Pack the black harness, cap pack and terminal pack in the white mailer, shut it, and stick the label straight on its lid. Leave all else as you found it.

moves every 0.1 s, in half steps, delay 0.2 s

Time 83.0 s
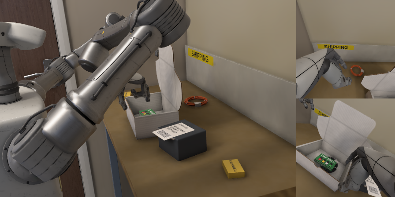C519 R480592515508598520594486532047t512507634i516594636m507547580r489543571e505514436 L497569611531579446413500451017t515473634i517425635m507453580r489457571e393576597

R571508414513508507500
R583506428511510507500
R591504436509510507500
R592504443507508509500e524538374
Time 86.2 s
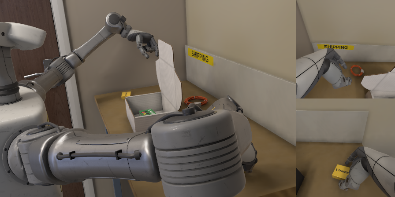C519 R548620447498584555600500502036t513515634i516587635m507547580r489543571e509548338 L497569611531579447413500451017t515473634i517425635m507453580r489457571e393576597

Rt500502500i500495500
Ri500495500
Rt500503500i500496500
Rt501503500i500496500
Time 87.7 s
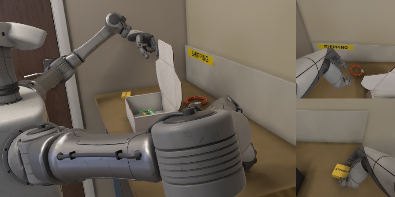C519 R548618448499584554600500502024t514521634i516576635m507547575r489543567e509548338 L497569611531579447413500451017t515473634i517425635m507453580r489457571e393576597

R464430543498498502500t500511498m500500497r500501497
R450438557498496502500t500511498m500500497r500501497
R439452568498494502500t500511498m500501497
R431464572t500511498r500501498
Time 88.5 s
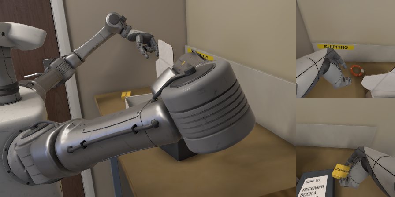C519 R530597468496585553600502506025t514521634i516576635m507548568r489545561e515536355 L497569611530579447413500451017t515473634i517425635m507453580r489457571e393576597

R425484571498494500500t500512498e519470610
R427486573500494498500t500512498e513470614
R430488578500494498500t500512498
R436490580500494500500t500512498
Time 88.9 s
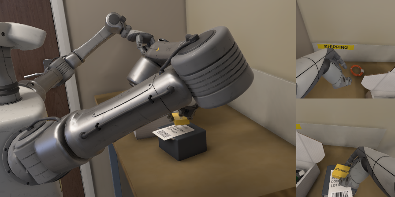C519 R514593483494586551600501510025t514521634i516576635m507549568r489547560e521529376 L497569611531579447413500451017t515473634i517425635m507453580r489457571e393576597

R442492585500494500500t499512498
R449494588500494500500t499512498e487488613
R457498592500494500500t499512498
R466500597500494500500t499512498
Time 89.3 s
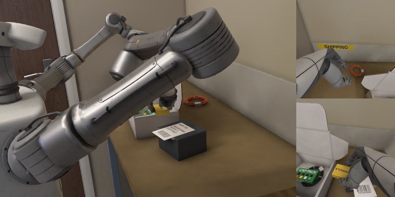C519 R499591503493586550599500514025t514521634i516576635m507549568r489547560e520523407 L497569611531579447413500451017t515473634i517425635m507453580r489457571e393576597

R476504598t499512498
R484510599502496500500t499512498
R489516597502494498500t499512498
R492522584t499512498
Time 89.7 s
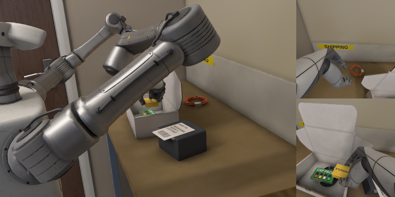C519 R493591522491587548599501517025t514521634i516576635m507549568r489547560e517524423 L497569611531579447413500451017t515473634i517425635m507453580r489457571e393576597

R494528558502496500500t499512498
R497526530t499512498
R501512508t499512498
Rt498512498
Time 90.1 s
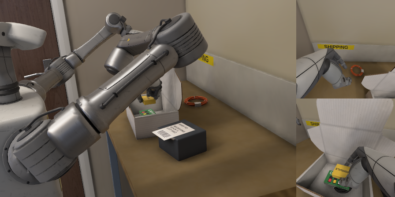C519 R491596540490587548598501520025t514521634i516576635m507549568r489547560e514529439 L497569611531579447413500451017t515473634i517425635m507453580r489457571e393576597

Rt498512498
Rt498512498
Rt498512498i502489498
Rt498512498
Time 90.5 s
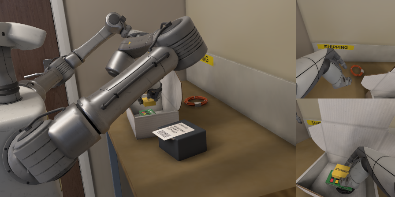C519 R491598541489587549598500521025t514521634i516576635m507549568r489547560e514530440 L497569611531579447413500451017t515473634i517425635m507453580r489457571e393576597

R502498498t498511498
Rt498511498
Rt498512498
Rt498512498
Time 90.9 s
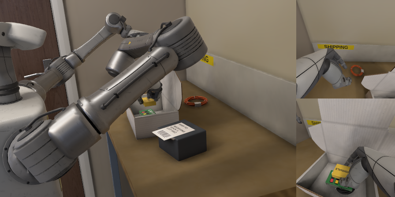C519 R491598541489587549598500521025t514521634i517576636m507549568r489547560e514530440 L497569611531579447413500451017t515473634i517425635m507453580r489457571e393576597

Rt498512498
R498500496t498511498
R498518496t498511498
R498538496t498512498e500516516
R500546498t498512498
R498544498t498512498
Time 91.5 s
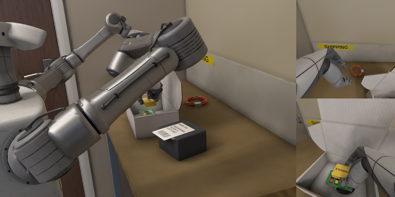C519 R491600541489587549598500521025t514521634i517576636m507549568r489547560e515531441 L497569611531579447413500451017t515473634i517425635m507453580r489457571e393576597

R498534498t498511498
R498522496t498511498
R498510496t498511498
R498504496500502498500t498512498
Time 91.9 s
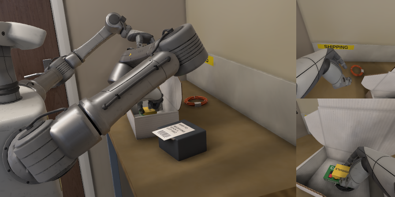C519 R491609541489587549598501521025t514521634i517576636m507549568r489547560e515535443 L497569611531579447413500451017t515473634i517425635m507453580r489457571e393576597

Rt498512498
R498498498500500500500t498511498
Rt498511498
Rt498511498
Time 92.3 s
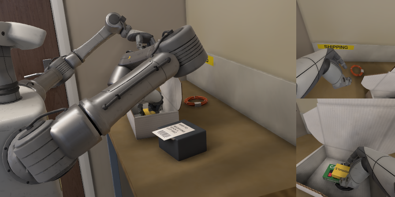C519 R491610541490587549598500520025t514521634i517576636m507549568r489547560e515536444 L497569611531579447413500451017t515473634i517425635m507453580r489457571e393576597

Rt498509498i501491498 L501498494
Rt499503500i500497500 L504504476
Rt500499500i500501500 L510512457
L511512451
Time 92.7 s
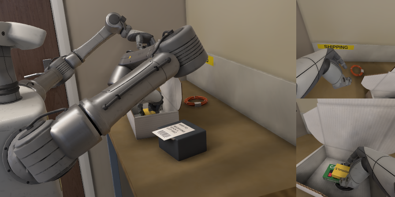C519 R491610541490587549598500520025t514521634i517576636m507549568r489547560e515536444 L497569611531579447413500451017t515473634i517425635m507453580r489457571e393576597

Rt500499500i500501500 L508508457
R500500498 L503504472
R500496498t499497500i500503500
R500476498t499494500i500509500m500499504r500499503
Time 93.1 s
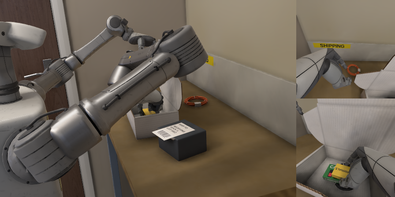C519 R491610541490587549598500520028t513519634i517578636m507549568r489547560e515536444 L499572603531579447413500450017t515473634i517425635m507453580r489457571e391578597

R498452498i500508500m500498507r500499506
R498430498t500498500m500498508r500499506
R499414494t500501500m500499508r500499506
R492410479502504500500r500498505
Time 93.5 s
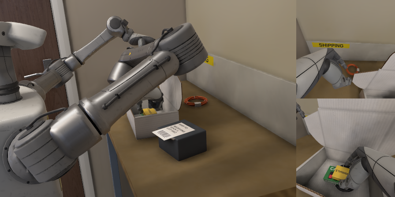C519 R491604541490587549598500520036t513514634i516586636m507547573r489545564e514532442 L499572602531579447413500451017t515473634i517425635m507453580r489457571e391578597

R482418458504508500500m500501504r500498504
R468442433504512498500
R460466412506514499500r500500501
R461482400506518499500
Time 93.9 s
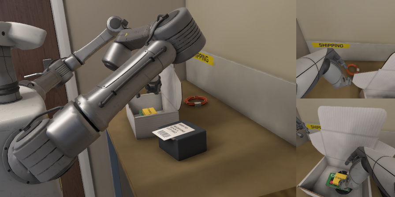C519 R490589537491586550598500517035t513515634i516586636m507547579r489544570e513524436 L499572602531579446413500451017t515473634i517425635m507453580r489457571e391578597

R470488395506518499500e488464459
R498486397506518499500
R529482404504516500500
R560478421502514500500
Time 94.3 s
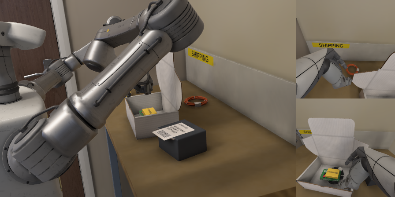C519 R482583515500583556600498504035t513515634i517586636m507547580r489543571e510514424 L499572602531579446413500451017t515473634i517425635m507453580r489457571e391578597

R582476440502510500500
R593474453502508500500 L500498498
R596474459504508500500e519522403
R596474465506508501500
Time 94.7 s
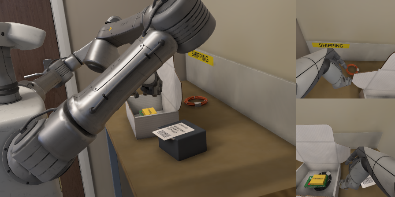C519 R494578502504581558600498496035t513515634i517586636m507547580r489543571e514515408 L499572601531579446413500451017t515473634i517425635m507453580r489457571e391578597

R593474473506506503500
R575482489504506502500
R554490503
R525494508
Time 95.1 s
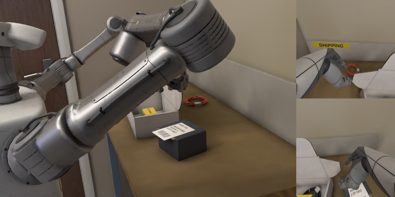C519 R514573495506580560600500491035t513515634i517586636m507547580r489543571e518520389 L499572602531579447413500451017t515473634i517425635m507453580r489457571e391578597

R506496503502502498500
hold
hold
hold
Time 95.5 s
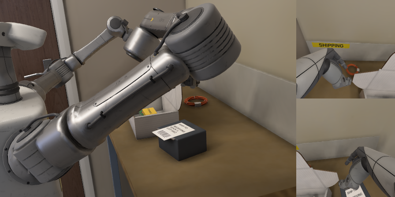C519 R521572496507579561599500489035t513515634i517587636m507547580r489543571e519522387 L499572602531579446413500451017t515473634i517425635m507453580r489457571e391578597

hold
R498500498
hold
hold
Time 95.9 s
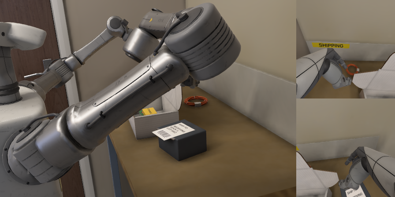C519 R521572496507579561599500489035t513515634i517587636m507547580r489543571e519522387 L499572602531579447413500451017t515473634i517425635m507453580r489457571e391578597

L500496496
R505500492 L511498493 B499500502
R513500487500502500500 L523498488500502500500 B496501506
R522498480500504500500 L538496484500504500500 B493502510
R526496476500506500500 L548496481500506500500 B490503514
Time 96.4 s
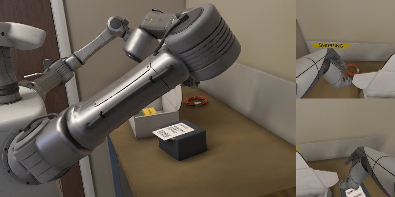C519 R521572496507579561599500489035t513515634i517587636m507547580r489543571e519522387 L500572601531579446413500450017t515473634i517425635m507453580r489457571e392578597

R533496473500508500500 L558498478500506500500 B488504516
R539498470500508500500 L567498474500506500500 B486504518
R541498468500508500500e499508468 L571498473500508498500 B486504519
R543500466500508500500e499508468 L571496471500508498500 B486504520
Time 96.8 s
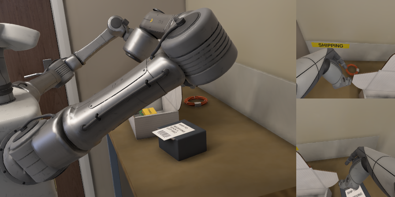C519 R521572496507579561599500489035t513515634i517587636m507547580r489543571e517523386 L500572601530579446413499451017t515473634i517425635m507453580r489457571e392578595

R539498468500508500500e501510470 L569498473502506500500 B487504519
R535500471500506500500e501510474 L561498476502506500500 B488503516
R530498477500506500500 L550500481 B490502514
R522498482 L538498484500502498500 B492502511
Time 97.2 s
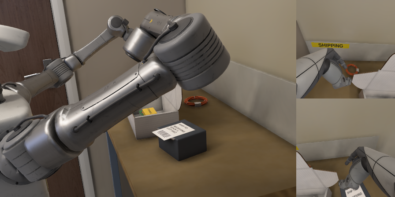C519 R521572496507579561599500489035t513515634i517587636m507547580r489543571e514525385 L500572601530579446413499451017t515473634i517425635m507453580r489457571e393576591

R513498487 L523498490500502498500 B495502507
R505498494502502498500 L509498495
hold
hold
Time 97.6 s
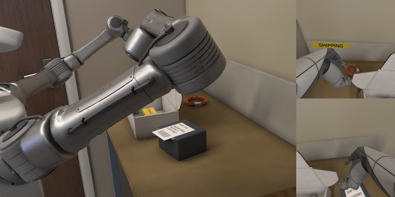C519 R521572496506579561599500489035t513515634i517587636m507547580r489543571e512526384 L500572601531579446413500451017t515473634i517425635m507453580r489457571e393575587

hold
hold
hold
hold
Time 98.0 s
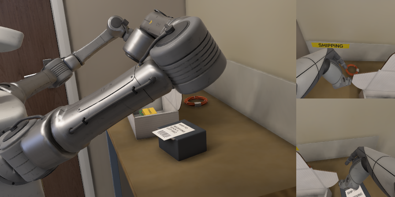C519 R521572496507579561599500489035t513515634i517587636m507547580r489543571e512526384 L500572601531579446413500451017t515473634i517425635m507453580r489457571e393575587

R498500500t500499500i500499500 L498498496t500501500i500499500
R495502514t501502500i500496500 L500502482t500498500i499503500
R491504529t501503500i500495500 L501506468t501496500i500504500
R490506537i500495500 L502508462
R491506535t501503500i500494500 L504506462t500497500i500505500
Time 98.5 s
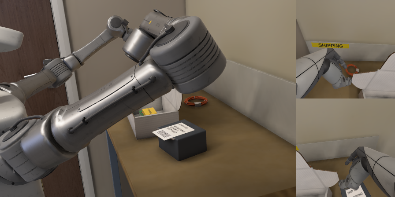C519 R521572497507579561599500489035t513515634i517585636m507547580r489543571e512526386 L500572600531578446413500451018t515473634i516425635m507453580r489457571e392575588

R491504531t501503500i500494500 L505504464t500497500i500504500
R493502527t501503500i500494500 L505502466i500504500
R494502516t501504500i500493500 L502500478t500497500i500505500
R498500504t501504500i500493499 Lt500497500i500505500
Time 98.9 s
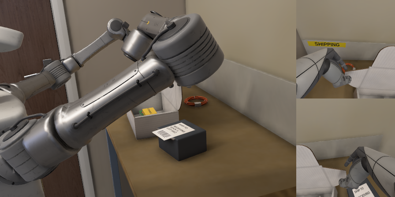C519 R519574505507579561599500489027t513519634i517578636m507547580r489543571e513526394 L501574593531579446413500450010t515469634i516431635m507453580r489457571e391578588

Rt501504500i500493499 Lt500497500i500505500
Rt501504500i500494500 Lt501497500i501505500
Rt501504500 Lt501497500i501505500
Rt501505500i500496500 Lt501497500i501505500
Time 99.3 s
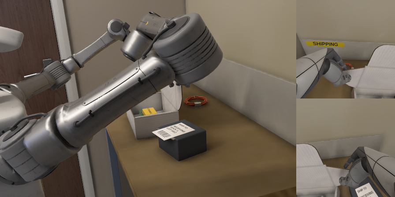C519 R519574507507579561599500489019t514524634i517570635m507547580r489543571e514526397 L501574590531579446413500451004t516465634i517436636m507453580r489457571e390578588

Rt501505500i501494500 Lt500497501i500505500
Rt501505500i501494500 Lt500497501i500505500
Rt501505500i501495500 Lt500496500
Rt501504500i500494500 Lt501494500
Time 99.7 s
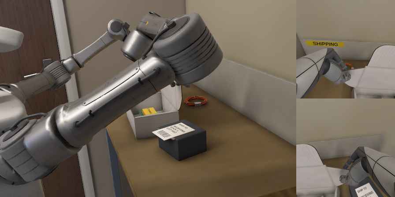C519 R519574507507579561599500489010t515530634i517563636m507547580r489543571e514526397 L501574590531578446413500451000t517461634i518442636m507453580r489457571e390578588

Rt501504500i500494500 Lt501493498i501506498
Rt501504500 Lt502485495i503514495m500500498r500500497
Rt501505500 Lt502477490i504522490m500500496
Rt501504500 Lt503475490i504522490r500500497
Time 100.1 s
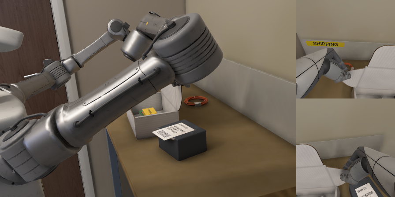C519 R519574507507579561599500489002t516534634i518558636m507547580r489543571e514526397 L501574590531578446413500451000t517460635i518444636m507453580r489457571e390578588

Rt501504500 Lt503474490i503523489m500500497r500500497
Rt500501500i500498500 Lt503475490i504524489m500500497r500500497
Rt501508497i502490496m500500498r500500499 Lt503475490m500500497r500500497
Rt501516494i503481492m500500496r500500497 Lt503475490m500500497r500499497
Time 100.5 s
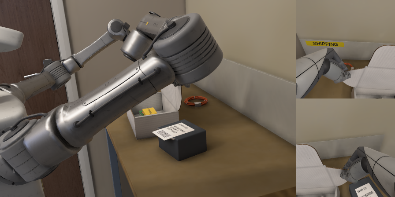C519 R519574507507579561599500489000t517538634i518556636m507547580r489543571e514526397 L501574590531578446413500451000t517459635i518446635m507453576r489456568e390578588

Rt502523491i504478490 Lt503475490m500500497r500499497
Rt502524491i502482492m500500497r500500497 Lt503475490m500500497r500499497
Rt503527490i501481490m500500497r500500497 Lt503475490m500500497r500499497
R498496498t503526490m500500497r500500497 Lt503475490m500499497
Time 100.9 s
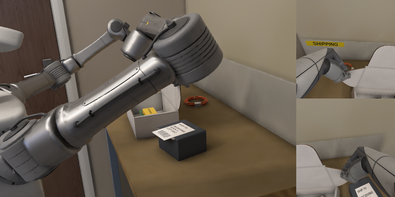C519 R519574507507579561599500489000t516538634i521551634m507547577r489544569e514526397 L501574590531578446413500451000t517459635i518446635m507453572r489456564e390578588

Rt503525491m500500497r500500497 Lt503475490r500499499
Rt503523491i504478489m500500497r500501497 Lt503475490m500499499r500499499
Rt503523491m500500497r500501497 L496498498t503475490
Rt503523491m500500497r500501497 Lt503475490
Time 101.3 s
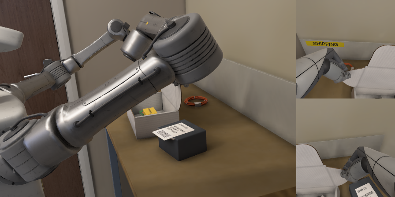C519 R519574507507579561599500489000t517540634i519553635m507547573r489544565e513526397 L501574590531578446413500451000t517459635i518446635m507452568r489455561e390578588

R496498498500506500500t503523491m500500497r500501498 L496498496502494500500t503475490
R492500497500516500500t503523491m500501497r500501498 L494500495502482500500t503475490
R490500497500524500500t503523491r500501499 L490500495500474500500t503475490
R488498499500528500500t503523491r500501499 L488500495500472500500t503475490
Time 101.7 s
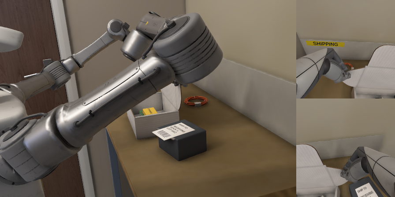C519 R519574507508579561599500487000t517540634i518553635m507548569r489545561e513525398 L501574590531579447414500449000t517459635i518446635m507452568r489454560e390578588

R488498499500530500500t503523491 L488500495500472500500t503475489i504523489
R486500499500530500500t503523491 L487500493500470500500t503474489
R482500498500530500500t503523491e482482557 L485498490500470500500t503474489
R478500500500530500500t503523491 L481498488500470500500t503475490
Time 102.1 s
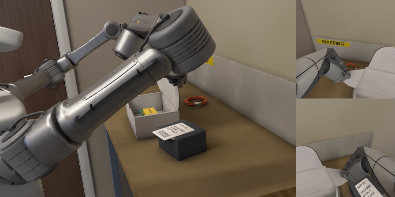C519 R517574507521578558594500467000t517540634i518553635m507549568r489546560e511522409 L499574590542579455427500432000t517459635i519446635m507452568r489454560e382576590

R474498501500530500500t503524491 L477498484500472500500t503475490
R467500505500530500500t503523491e476484566 L472498479500472500500t503475490
R461500508500528500500t503523491e463474567 L470498473500474500500t503475490
R459500512500524500500t503523491e456468564 L469498467500478500500t503476490
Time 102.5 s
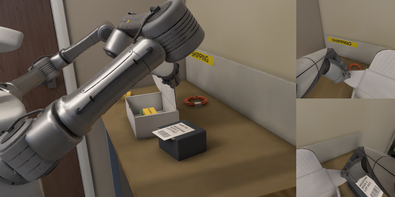C519 R513574507531578554586500450000t517540634i518554635m507549568r489546560e508519417 L496575589550579464441500419000t517458634i519445636m507452568r489454560e377573591

R460500514500516500500t503523491e455468554 L471500463500486500500t503477490
R464502517t503522491e464476543 L478500462500494500500t503477490
R475502514t503522491 L485502470t503477490
Rt503522491 L494500481t503477490
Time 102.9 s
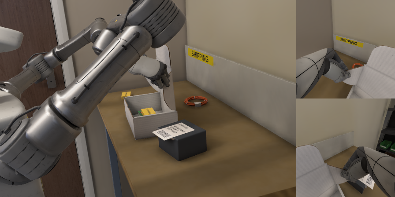C519 R505575510540578547576500435000t517541634i518554635m507549568r489546560e498511431 L490575583556578473456501410000t517457634i519444636m507452568r489454560e371569592

Rt503523491 Lt503477490
Rt503523491 Lt503477490
Rt503523491 Lt503477490
R491500507t503520492i504480491 L498500484t503480492i503522490
